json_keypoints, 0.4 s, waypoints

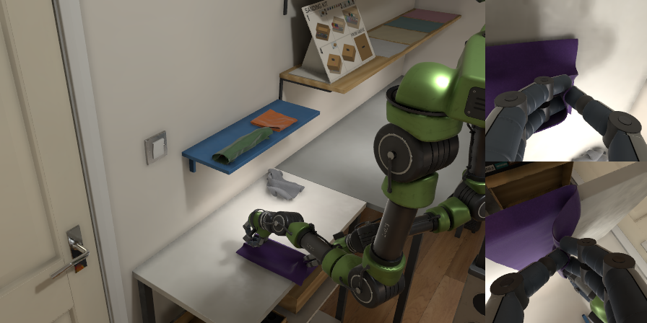R 390 31 62, 69 47 -55, -23 86 45, 0, tips 0 -5 146, 12 3 148, -12 4 148. L 595 75 66, 44 -17 -88, 89 1 45, 0, tips 0 5 146, 12 -4 147, -12 -6 148. Camera -189 1071 1093, 55 -67 -50, -76 -64 1
{"right": {"points": [307.2, -25.6, 127.9, 392.1, 22.3, 57.2, 387.6, 39.5, 66.2], "thumb": [0.0, -5.2, 146.1], "index": [11.5, 2.6, 147.8], "middle": [-11.5, 3.8, 147.5]}, "left": {"points": [542.3, 95.2, 171.4, 604.3, 74.8, 70.2, 586.4, 74.5, 61.3], "thumb": [0.0, 5.1, 146.3], "index": [11.5, -3.6, 147.4], "middle": [-11.5, -5.8, 147.6]}}

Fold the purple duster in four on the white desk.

{"right": {"points": [309.1, -64.8, 99.9, 395.7, -20.9, 28.7, 391.8, -3.4, 37.6], "thumb": [0.0, 7.6, 140.0], "index": [11.5, -8.5, 142.5], "middle": [-11.5, -6.1, 143.1]}, "left": {"points": [546.3, 45.2, 144.6, 607.9, 31.4, 42.1, 590.2, 33.8, 33.1], "thumb": [0.0, -8.6, 140.1], "index": [11.5, 7.1, 142.5], "middle": [-11.5, 4.5, 143.1]}}
